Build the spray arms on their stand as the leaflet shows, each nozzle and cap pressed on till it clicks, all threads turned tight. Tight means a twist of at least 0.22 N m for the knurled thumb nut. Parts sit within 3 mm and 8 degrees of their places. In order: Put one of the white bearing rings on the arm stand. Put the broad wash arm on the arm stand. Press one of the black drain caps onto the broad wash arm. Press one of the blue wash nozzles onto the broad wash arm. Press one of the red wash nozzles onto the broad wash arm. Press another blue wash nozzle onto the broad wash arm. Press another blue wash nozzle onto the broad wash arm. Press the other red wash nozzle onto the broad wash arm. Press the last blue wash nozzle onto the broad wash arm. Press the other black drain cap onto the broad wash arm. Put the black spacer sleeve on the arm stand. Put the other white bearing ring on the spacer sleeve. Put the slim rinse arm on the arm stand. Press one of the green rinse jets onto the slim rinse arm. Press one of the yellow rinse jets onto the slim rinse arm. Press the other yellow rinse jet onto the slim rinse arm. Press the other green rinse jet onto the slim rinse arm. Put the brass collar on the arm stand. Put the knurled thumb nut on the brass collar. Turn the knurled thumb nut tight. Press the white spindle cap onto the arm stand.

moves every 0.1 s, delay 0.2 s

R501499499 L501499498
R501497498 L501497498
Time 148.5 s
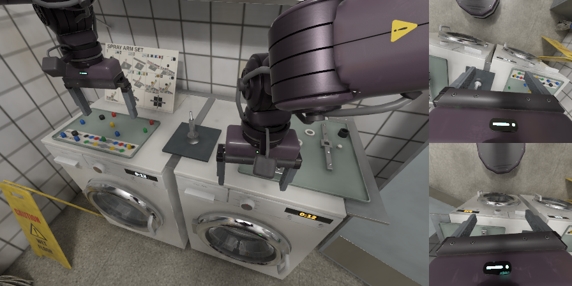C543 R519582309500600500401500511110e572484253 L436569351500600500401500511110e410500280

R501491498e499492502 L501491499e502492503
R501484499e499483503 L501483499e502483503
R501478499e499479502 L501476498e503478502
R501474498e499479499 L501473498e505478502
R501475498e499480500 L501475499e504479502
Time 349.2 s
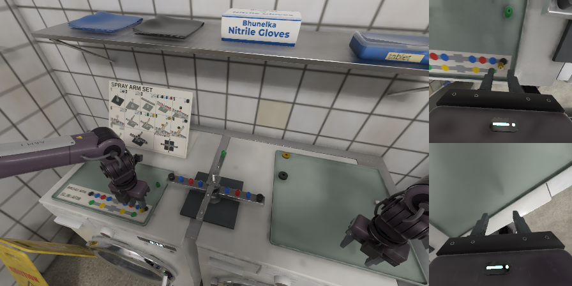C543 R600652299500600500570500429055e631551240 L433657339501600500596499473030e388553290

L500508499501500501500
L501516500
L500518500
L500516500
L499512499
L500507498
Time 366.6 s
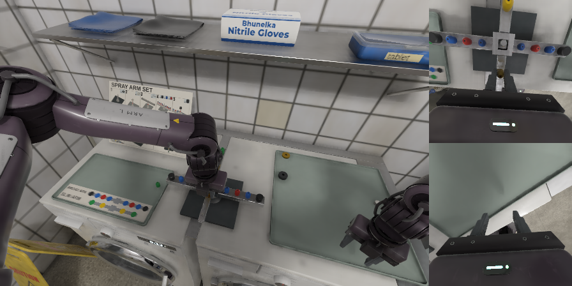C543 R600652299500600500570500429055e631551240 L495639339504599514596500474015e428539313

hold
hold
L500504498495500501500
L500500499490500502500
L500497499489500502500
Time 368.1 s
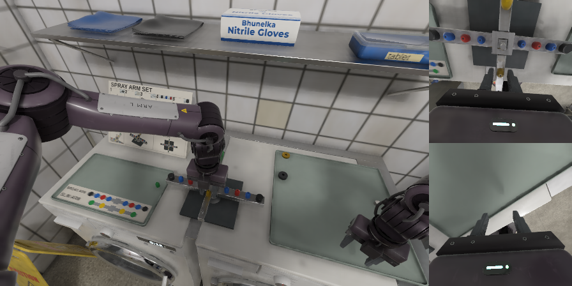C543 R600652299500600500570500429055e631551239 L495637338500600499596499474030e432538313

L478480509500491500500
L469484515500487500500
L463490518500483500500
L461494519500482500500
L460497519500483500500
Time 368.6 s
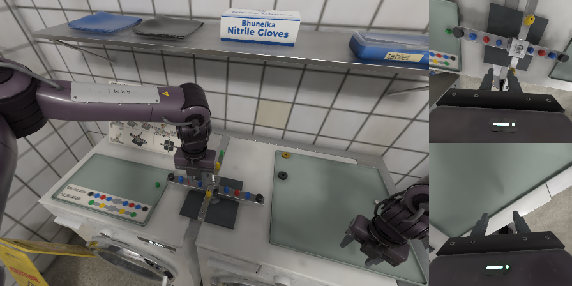C543 R600652299500600500570500429055e631551240 L485627344500600499599499490030e424535311

L461500519500483500500e485501494
L461503519501482500500
L461507519501482500500
L462512518500482500500
L464518518500483500500
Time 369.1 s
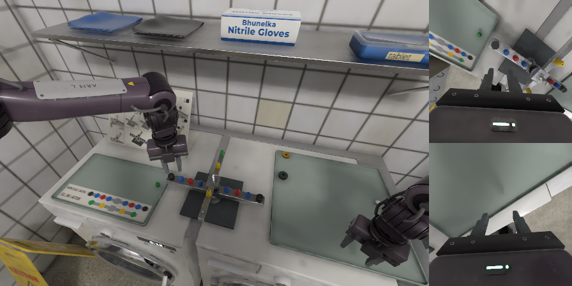C543 R600652299500600500570500429055e631551239 L464627355501600499597499524030e413535306

L467524516500483501500
L472530513500482501500
L478534510501482500500
L484537507501483500500
L489536504501483500500
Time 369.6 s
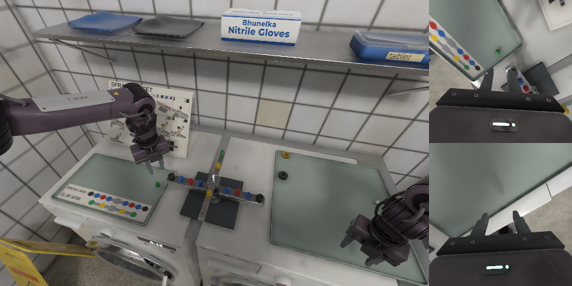C543 R600652299500600500570500429055e631551239 L447640364501600499584500555030e409543306

L495529501500485500500
L499520500500489500500
L500510499501494500500
hold
hold
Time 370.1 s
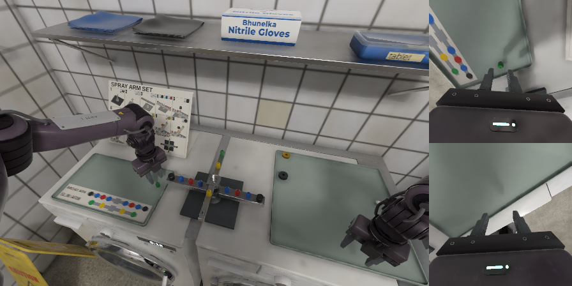C543 R600652299500600500570500429055e631551239 L443656366501600499566500575030e410553307

hold
L500507500e508501504
L499516501500500501500
L499519500
L499517499
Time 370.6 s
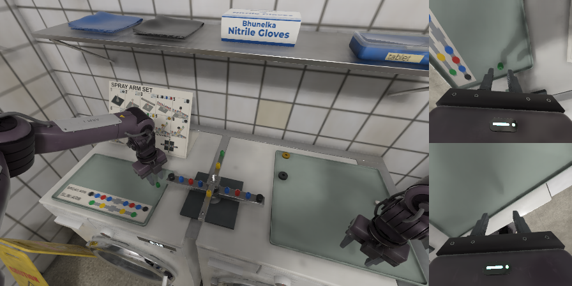C543 R600652299500600500570500429055e631552239 L443659366501600500566500575030e410555307

L499511499
L499507498
hold
L500500499
L500499499500500500470
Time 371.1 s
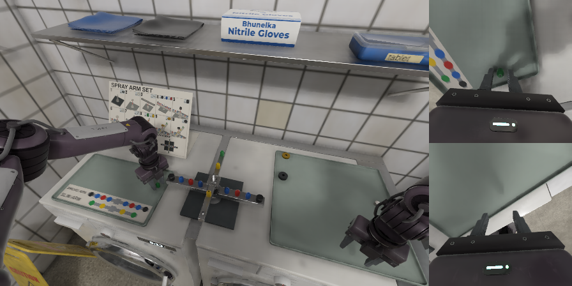C543 R600653299500600500570500429055e631551239 L443667366500600500566500575030e413559308

hold
hold
hold
hold
hold
L499498499500501500500
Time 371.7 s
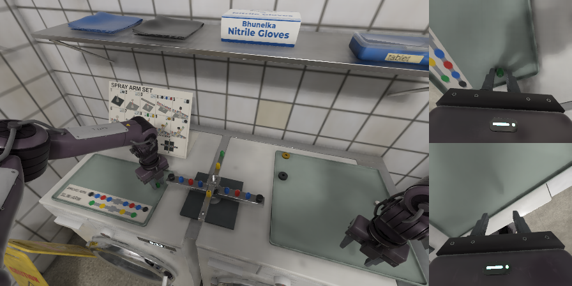C543 R600653299500600500570500429055e631551239 L443667366500600500566500575017e413559309

L500490498500505500500
L501479495500509500500
L503471484501513500500
L506468471500517500500
L509471461500518500500
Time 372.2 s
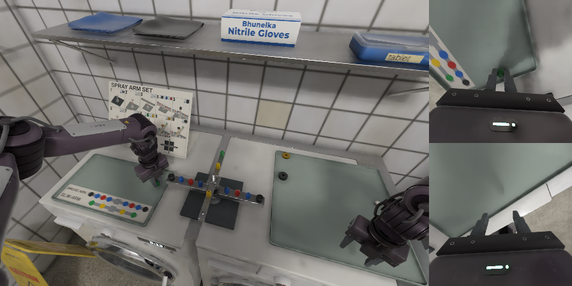C543 R600653299500600500570500429055e631551239 L443662365500600500571500570015e412556308

L512476457500518500500
L519479459499518500500
L526478463499517500500e499485497
L532478468499517500500
L536478471499518500500
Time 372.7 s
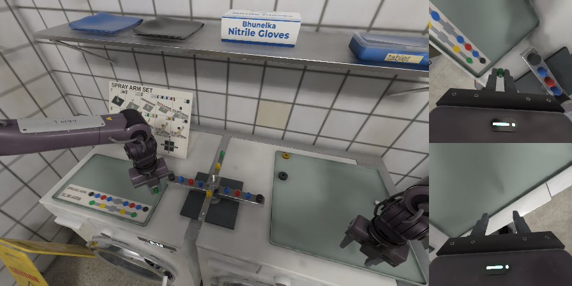C543 R600653299500600500570500429055e631551240 L450648346500600501590500543015e400546301

L539478475499518500500
L540479478499518500500
L542479480500518499500
L542479481500517500500e530483512
L540482482500517500500e536476510
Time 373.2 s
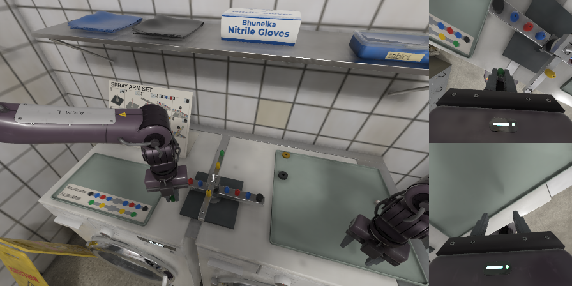C543 R600652299500600500570500429055e631551239 L470635332500600500599500510015e407539304

L536486484500517500500e533481508
L523495489500515499500e522492505
L511503494500512499500
hold
L499501499
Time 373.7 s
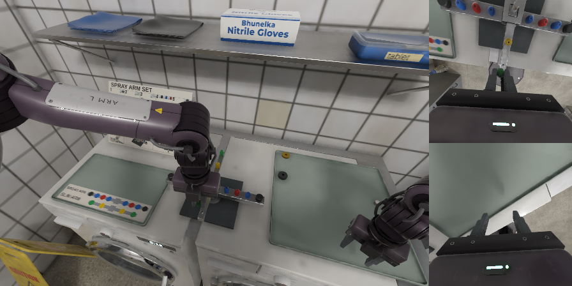C543 R600652299500600500570500429055e630551240 L489627323500600500598500479015e422530309

L499500499500500500500
hold
L500500499
L500507499
L500515498
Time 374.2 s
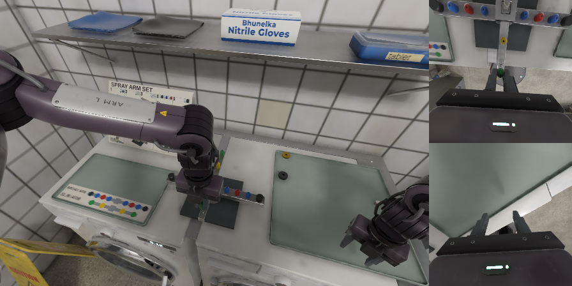C543 R600652299500600500570500429055e631551239 L491628323500600500596500473015e424530309

L499516498
L498511499
L499507499
L499504499
L499503499
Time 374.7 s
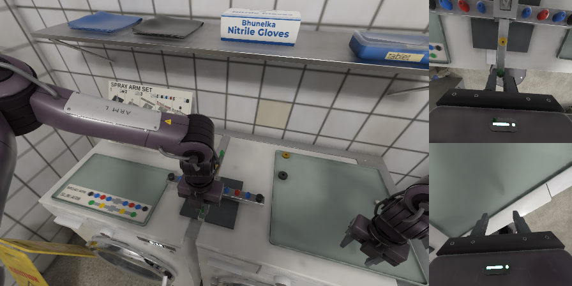C543 R600652299500600500570500429055e631551239 L491634322500600500596500473015e425533310

L499504499
L499508499504500499500
L499512499507500498500
L498514499509500497500
L499513499509500497500
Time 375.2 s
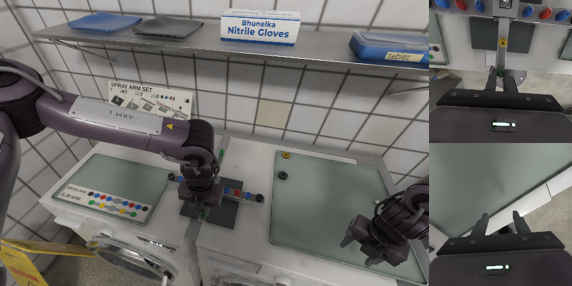C543 R600652299500600500570500429055e631551240 L491638322500600502596500473015e425535311

L500507499506500498500
L500505499503500498500
hold
hold
hold
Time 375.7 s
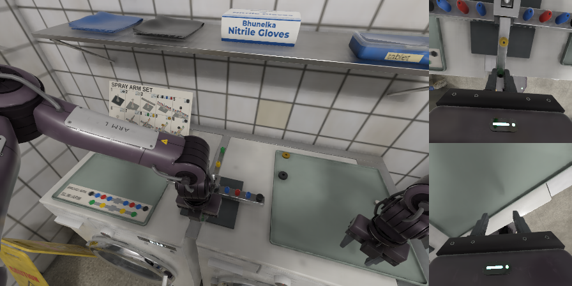C543 R600652299500600500570500429055e631551240 L491642323504599516596500473015e424537312

L501504499501501500500
L501505498502501499500
hold
L500506499500500499500
hold
